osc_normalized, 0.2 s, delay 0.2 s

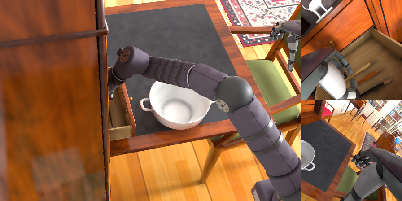R 480 95 402, 0 0 -100, 100 0 0, 114, tips 15 -24 137, 21 109 141, 4 109 141, -13 110 136, -28 111 118. L 578 683 152, 0 3 -100, 1 -100 -3, 3, tips 16 -27 121, 16 -57 122, 7 -35 79, -9 -32 69, -22 -31 62. Camera -245 785 1336, 54 -20 -82, -24 -97 7

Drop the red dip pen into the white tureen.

[0.000, 0.000, 0.000, 0.000, 0.000, 0.000, -1.00, 0.000, 0.000, 0.000, 0.000, 0.000, 0.000, 0.000, 0.000, 0.000, 0.000, 0.000, 0.000, 0.000, 0.000, 0.000, 0.000, 0.000, -0.081, 0.000, 0.000, 0.000, 0.92, 0.000, 0.012, 0.001, -0.003, -0.011, 0.009, 0.000, 0.000, 0.000, 0.000, 0.005, 0.006, 0.000, 0.000, 0.006]
